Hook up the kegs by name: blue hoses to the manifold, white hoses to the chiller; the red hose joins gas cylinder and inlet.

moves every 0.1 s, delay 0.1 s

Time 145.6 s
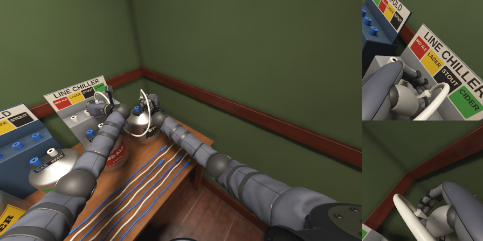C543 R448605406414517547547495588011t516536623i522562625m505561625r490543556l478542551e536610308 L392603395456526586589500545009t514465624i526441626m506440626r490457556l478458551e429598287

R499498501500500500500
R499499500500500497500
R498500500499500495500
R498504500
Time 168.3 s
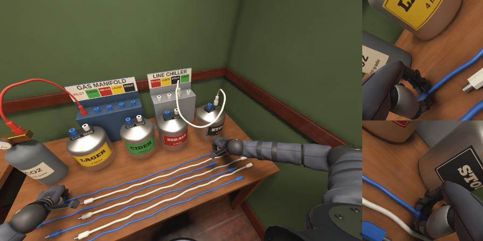C543 R554668366513599510466495594012t515533624i524560626m506560625r490540561l479540555e615583298 L371667299475597499534508406013t515468624i524440625m506440625r490460562l479460555e375594203

Li499506498r500499497l500500498
Rr500501497l500501498 Ll500500498
Rt501514496l500501498 Lt501487496r500499498l500499498
R499495499501502501500t501515496i498492497 L501495501502499499500t501486496i499507498m499507497r500499498
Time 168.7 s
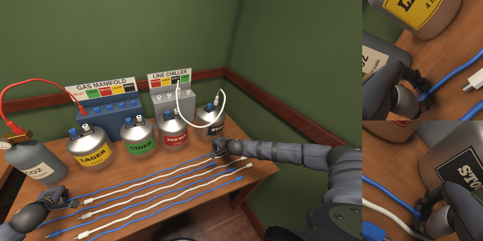C543 R554668366513599510466495594012t515532624i524559626m506560625r491540558l479540553e615583298 L371668299475597499534508406012t516468624i524441625m507441625r490459559l479460553e375594203

R499489497502503504500r499501499l500501499 L503489502504498497500l500499499
R500479492503505508500t501515495 L506478504507496495500r500499499l500499499
R503470488504508511500 L510469508509494494500
R507465484505509513500m500493497r500501499 L512463512511493493500
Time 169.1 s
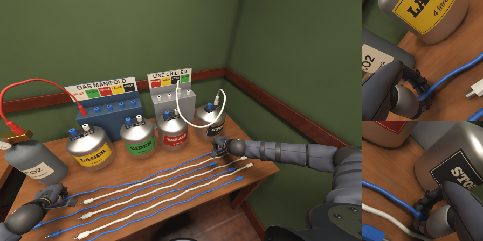C543 R554663364507599512471490595012t515532624i524559625m506560625r490542557l478541551e618581295 L373663300479598504538512408012t516467624i524441625m506441625r490458557l478459551e374592201

R509462482505509514500 L513461515512492492500r499499499
R511461482505509514500t501516495i498491497r500501499 L514462517511492492500
R513461483505510513500t502519494i498490497m499491496 L515463519511492492500
R513461484505510513500t502521493i498489496m499490495 L515464521512492492500e503509509
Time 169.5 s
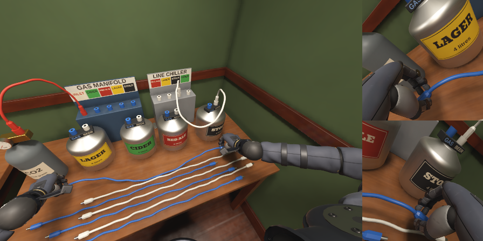C543 R556649358491598519485480597012t515532624i524559625m506560625r490542556l478542551e627571285 L378648306487598517548521415012t516467624i524441625m506441625r490457556l478458551e373590201

R513461486505509514500t502522492 L515464522512493492500e504512512
R512461489505509514500 L515466524511493492500
R512461492505510514500 L515467525511493492500
R511461495506510514500t501515495i498492497m500493497 L516468526512493492500
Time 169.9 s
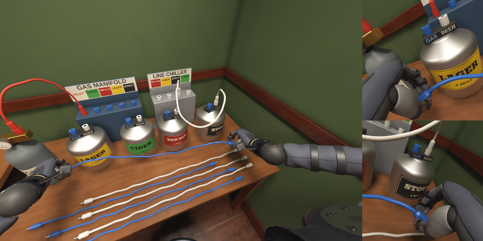C543 R562629352474592531507470595012t515533624i524559626m506560625r490543556l478542551e633556274 L386630318497594534562529427012t516468624i524441625m506441625r490457556l478458551e376597206

R510461498506510514500e504478477 L517470527512492492500
R508461502505509515500e503483478 L517471528511492492500
R507462505505509515500e501488482 L518472529511492492500
R505464508506510514500 L518474530512492492500
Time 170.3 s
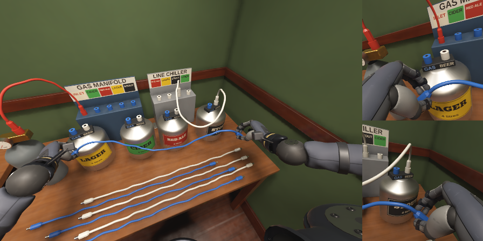C543 R566611351460581543528466590012t515532624i524559625m506560625r490543556l478542551e635545265 L393616330503586550574532440012t515468624i524441625m506441625r490457556l478458551e382607219

R503466512506510514500 L518476531512493492500
R501467516506510514500 L517477532512493492500
R500469519506510514500 L518478533512492492500e525511539
R498472523506510514500 L519480534511492492500
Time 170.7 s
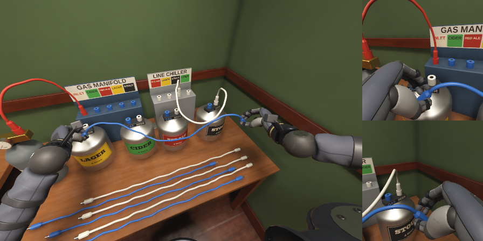C543 R567595356452567556548467581012t514532624i524559625m506560625r490543556l478542551e635544261 L401605344507575565584532455012t515468624i524441625m506441625r490457556l478458551e392616235

R496475526506510514500 L518481535511493492500
R494478529506510514500 L518483536512493492500
R492481531505510514500 L518484536512492492500
R490486534506510514500 L518485537512492492500t500485495m500508496
